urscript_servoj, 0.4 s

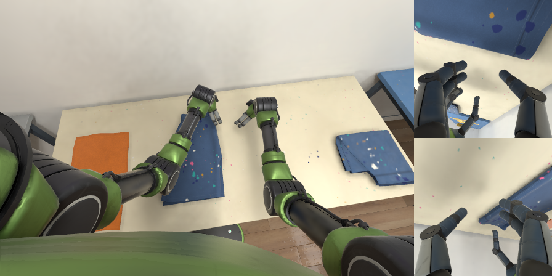R joints -12 19 73 -3 -55 -136, 645 -52 900, 2 40 -91, -92 36 14, 57, tips 0 -38 146, 12 36 147, -12 37 147. L joints -11 18 77 -7 -60 -136, 631 74 903, -1 -34 -94, 91 39 -15, 57, tips 0 38 145, 12 -36 147, -12 -37 147. Torso joints 738. Base. Head 12 63. Camera 97 13 1724, 44 9 -89, 20 -98 0
servoj([-0.2072, 0.3358, 1.2784, -0.0597, -0.9544, -2.3770]) # right
rq_move(139) # right
set_thumb([0.000, -0.038, 0.146]) # right
set_index([0.012, 0.036, 0.147]) # right
set_middle([-0.012, 0.037, 0.147]) # right
servoj([-0.1999, 0.3143, 1.3367, -0.1243, -1.0469, -2.3685]) # left
rq_move(139) # left
set_thumb([0.000, 0.038, 0.145]) # left
set_index([0.012, -0.036, 0.147]) # left
set_middle([-0.012, -0.037, 0.147]) # left
set_torso([0.738])
set_base([0.000, 0.000, 0.0000])
set_head([0.2022, 1.1003])

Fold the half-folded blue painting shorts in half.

servoj([-0.2488, 0.3760, 1.2399, -0.1539, -0.9499, -2.6377]) # right
rq_move(140) # right
set_index([0.012, 0.037, 0.146]) # right
servoj([-0.2527, 0.3634, 1.2684, -0.1890, -0.9842, -2.6258]) # left
set_middle([-0.012, -0.037, 0.146]) # left
set_base([0.000, 0.000, 0.0002])
